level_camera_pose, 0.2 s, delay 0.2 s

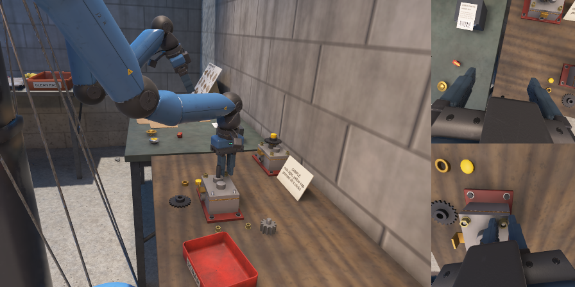R 52 430 869, 0 100 0, 90 0 44, 21. L -97 200 1137, 38 89 25, 25 16 -95, 94. Base. Camera 517, 2 36 93, 100 -4 0
R513608467500600500590500544021 L476550534538589525525516405094 B500500500

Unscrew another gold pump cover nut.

R513608467500600500589500454021
